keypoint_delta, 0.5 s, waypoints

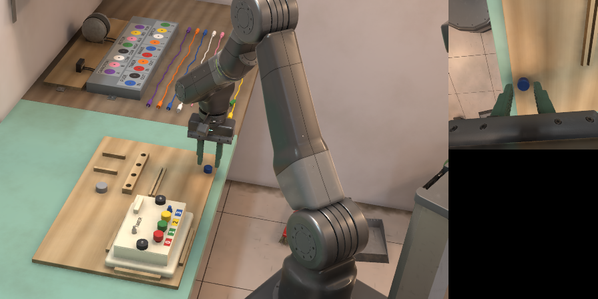R 50 1061 1520, 0 100 0, -98 0 18, 33. Base. Camera 1107, 5 56 83, 100 -8 0

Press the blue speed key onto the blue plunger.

R500518500500501500500500500 B500500500
